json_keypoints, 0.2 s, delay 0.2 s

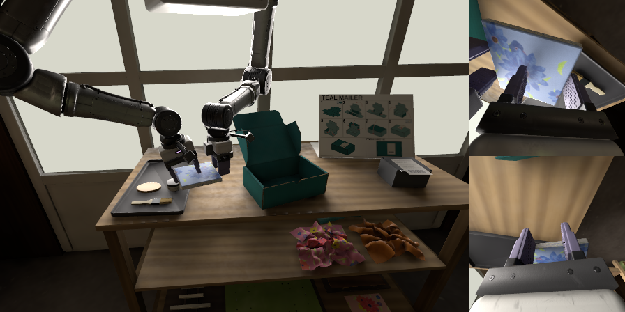R -91 24 122, 0 -2 -100, -99 12 0, 45. L -80 138 132, -3 -23 -97, 12 97 -23, 62. Base. Camera -698 315 480, 79 -44 -43, -50 -87 -2
{"right": {"points": [-90.8, 26.7, 242.0, -58.1, 20.6, 122.2, -123.0, 28.4, 121.9]}, "left": {"points": [-77.0, 165.4, 248.5, -75.3, 177.9, 122.4, -84.9, 98.8, 140.9]}, "base": [0.0, 0.0, 0.000]}

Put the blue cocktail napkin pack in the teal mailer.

{"right": {"points": [-90.6, 29.0, 243.1, -58.2, 24.2, 123.1, -122.8, 31.7, 123.0]}, "left": {"points": [-76.5, 162.8, 249.5, -74.9, 172.1, 123.4, -84.1, 95.4, 142.8]}, "base": [-2.2, -4.5, -0.007]}
